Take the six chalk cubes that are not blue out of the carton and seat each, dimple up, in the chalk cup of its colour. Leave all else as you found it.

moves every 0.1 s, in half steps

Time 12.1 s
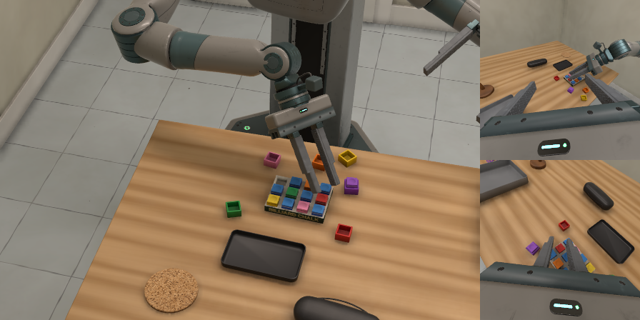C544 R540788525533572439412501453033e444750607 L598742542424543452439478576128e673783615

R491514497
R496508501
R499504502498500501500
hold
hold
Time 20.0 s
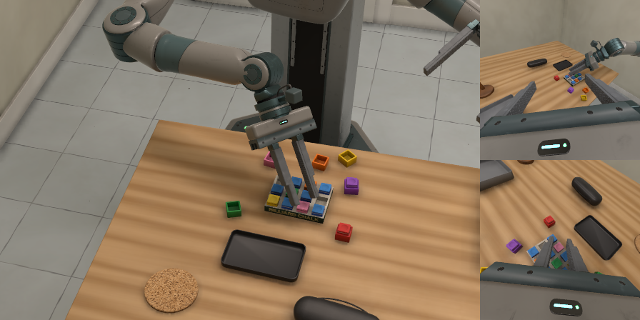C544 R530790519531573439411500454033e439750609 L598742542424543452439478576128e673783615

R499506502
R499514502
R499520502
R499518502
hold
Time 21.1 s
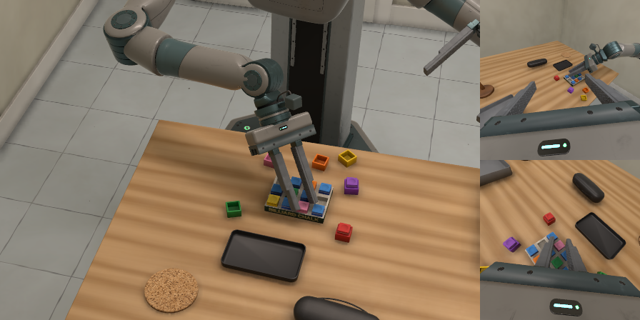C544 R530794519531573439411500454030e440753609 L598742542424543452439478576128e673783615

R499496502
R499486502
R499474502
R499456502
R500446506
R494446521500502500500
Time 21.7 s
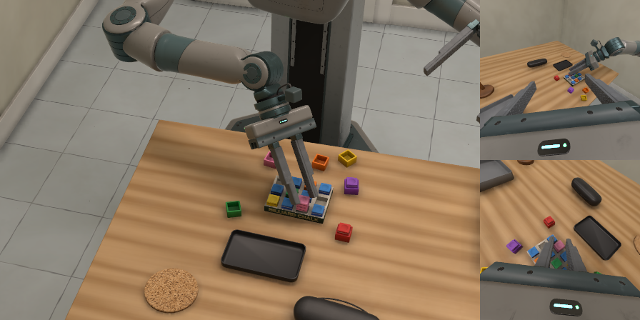C544 R530788519531573439411500454030e439749609 L598742541424543452439478576128e673783615

R485456542500504500500
R473470571500506500500
R465480594500508500500
R459488608500508500500
R458494613502510499500e437504535
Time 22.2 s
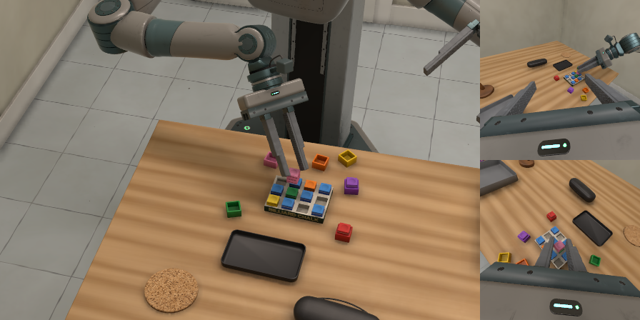C544 R525782533529572437409500458030e430747613 L598742542424543452439478576128e673783615

R457502615502510499500e442506536
R460510612502510501500e447506532
R465518594502508501500
R475522570502506501500
R485522540502504499500
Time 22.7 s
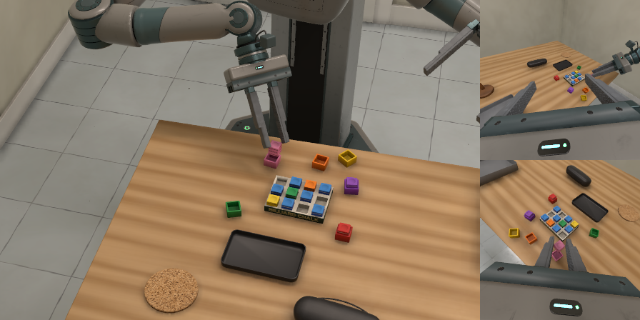C544 R517784554525572436407500464030e419749619 L598742542424543452439478576128e673783615

R493520519
R498514507
hold
hold
hold
hold
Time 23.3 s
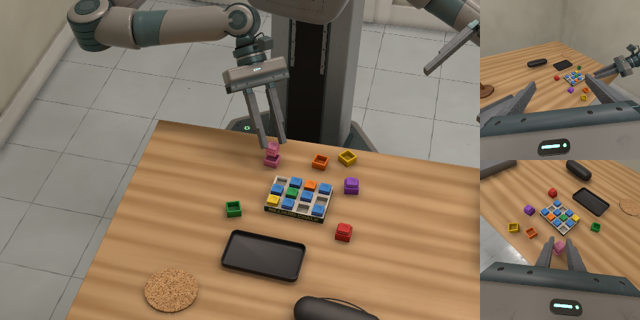C544 R516787556524573436406500465030e418752620 L598742542424543452439478576128e673783615

hold
hold
hold
hold
R501500502
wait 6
R499502502
R497508503501502502500
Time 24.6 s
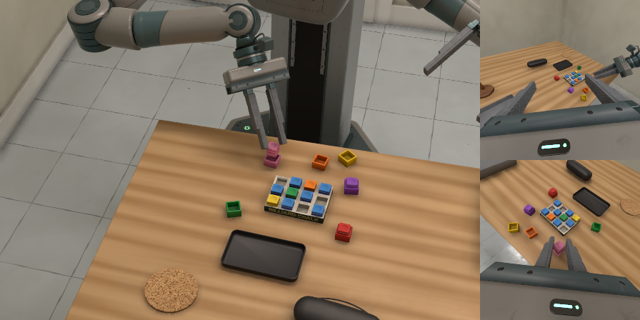C544 R516788556524573436406500465030e419752620 L598742542424543452439478576128e673783615

R497516503
R499518502
R499520502500500500500
R499518502
R499518502
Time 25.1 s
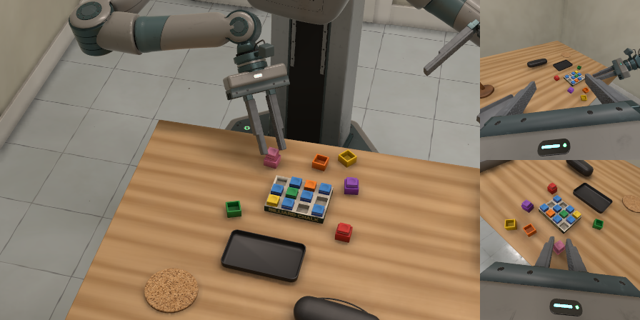C544 R516792556523573436406500466030e419755621 L598742542424543452439478576128e673783615

R499518502
hold
hold
R501500504
hold
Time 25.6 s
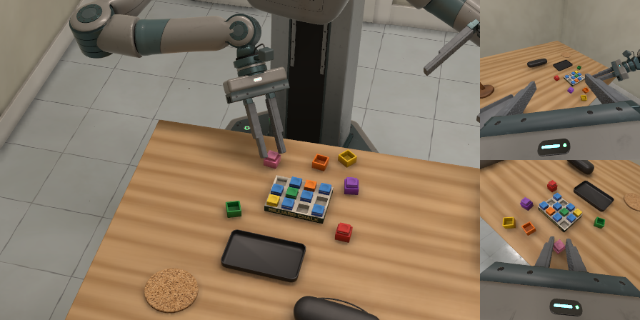C544 R516794556523573436406500466030e419757621 L598742542424543452439478576128e673783615

hold
R501500502500500500510
R499500502500500500503
R499490502
R499472502
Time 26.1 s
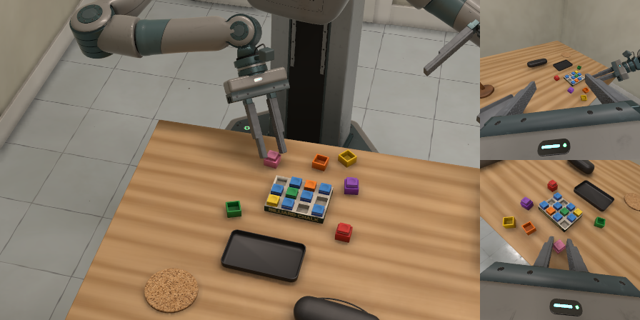C544 R516794556523573436406500466033e419757621 L598742541424543452439478576128e673783615

R507460494499498498500
R519458480499496498500e516468483
R536466458499492498500
R554472436498490501500
R567484422498488501500
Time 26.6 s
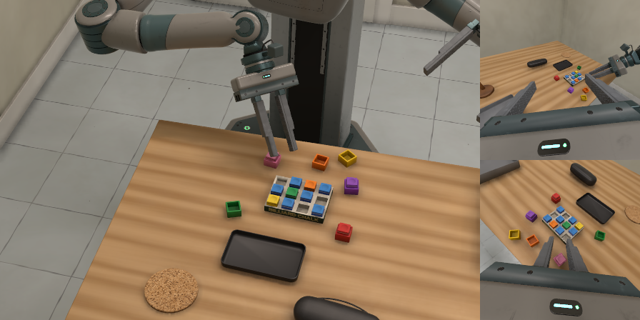C544 R521787550526573437407500462033e423751617 L598742542424543452439478576128e673783615

R574492413498488499500
R567502422498488499500
R553510438498490499500e551502474
R532516461498492499500
R515516481
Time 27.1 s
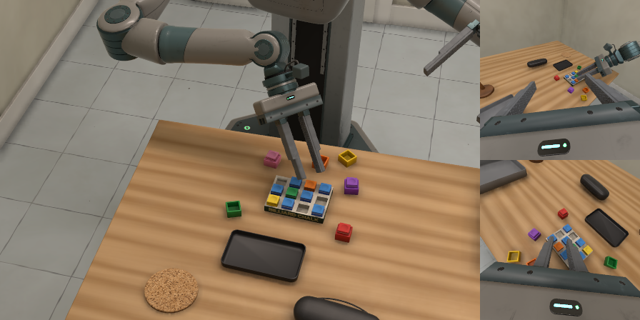C544 R534788535531573439411500455033e436750610 L598742541424543452439478576128e673783615

R505514494
hold
R499504502
hold
hold
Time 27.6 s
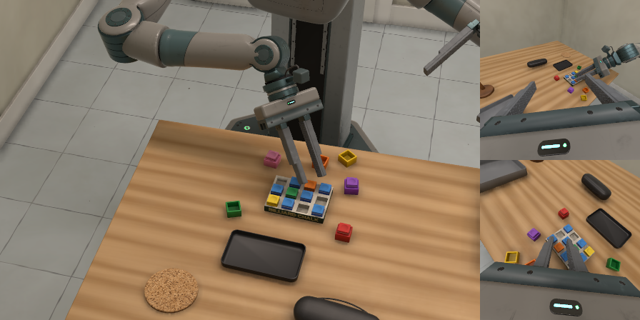C544 R535790534532572438411500454033e436752611 L598742542424543452439478576128e673783615

hold
R501506502
R501516502
R501520502
R499518502
hold
